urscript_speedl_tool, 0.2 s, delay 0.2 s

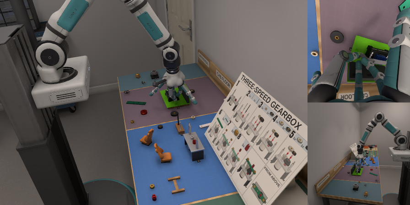R 36 643 1114, 2 98 19, 42 -18 89, 11, tips 0 -14 147, 112 -36 130, 8 11 147, -8 11 147, -113 -37 129. Base. Camera 709, -6 52 85, 99 11 0

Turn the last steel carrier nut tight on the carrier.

speedl(in_tool([0.000, -0.002, -0.001, 0.00, 0.00, 0.00]), a=5)
rq_move(255)
set_thumb([0.000, -0.013, -0.006])
set_index([0.000, 0.000, 0.000])
set_middle([-0.001, -0.006, -0.001])
set_ring([0.010, -0.009, 0.001])
set_little([0.000, 0.000, 0.000])
set_base([0.000, 0.000, 0.00])
